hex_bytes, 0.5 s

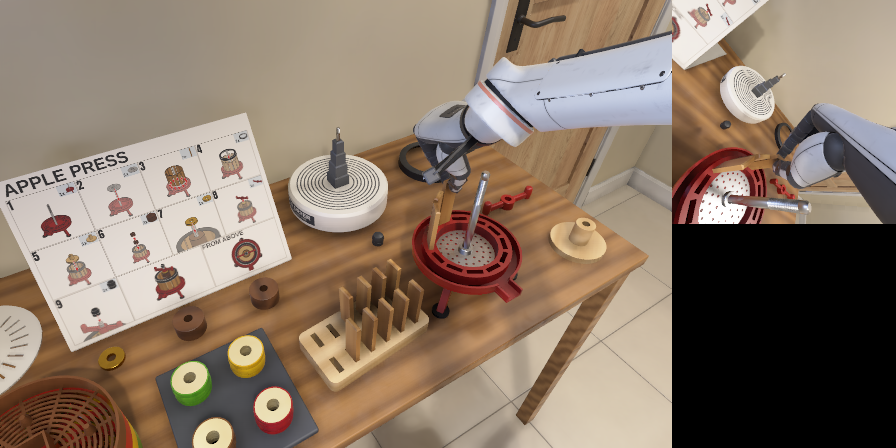R 202 516 658, 30 93 20, -46 -4 89, 0, tips 21 54 176, 23 77 179, 9 64 89, -14 61 79, -31 60 72. Base. Camera 711, 0 69 72, 100 0 0

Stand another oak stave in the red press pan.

83A7FC88D800800800FFF800800800800800800800800800800800800800800800800800800
